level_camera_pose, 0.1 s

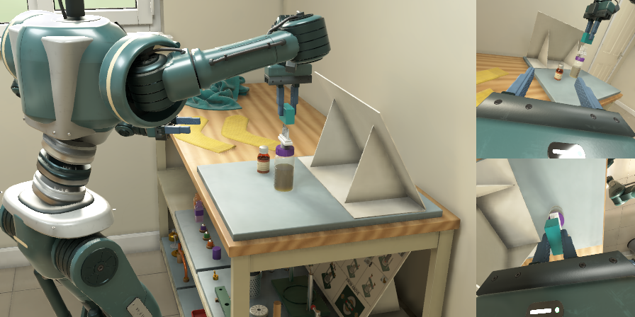R 128 452 1514, 1 100 -1, -97 1 -23, 22. L -133 566 1734, 96 -7 -27, -27 -1 -96, 80. Base. Camera 692, 0 36 93, 100 -1 0
R532613628501600499403501477022 L467642684596493473473499404080 B500500500

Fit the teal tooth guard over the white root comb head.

R532613629501600499403501477014
